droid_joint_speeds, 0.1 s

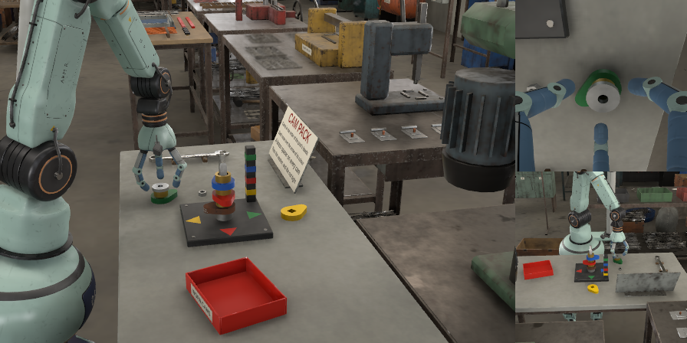R joints -47 3 135 -16 34 -90, 206 234 54, 2 1 -100, -86 51 -2, 67, tips 0 -41 146, 36 21 147, -36 20 147. Torso joints 162. Base. Camera 186 -1155 640, 17 91 -38, 98 -19 0

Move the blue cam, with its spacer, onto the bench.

[0.31, -0.36, -0.18, 0.27, 0.53, -0.06, 0.53, 0.000, 0.000, 0.000, 0.000, 0.000, 0.000, 0.000, 0.000, 0.000, 0.000, 0.000, 0.000, 0.00]
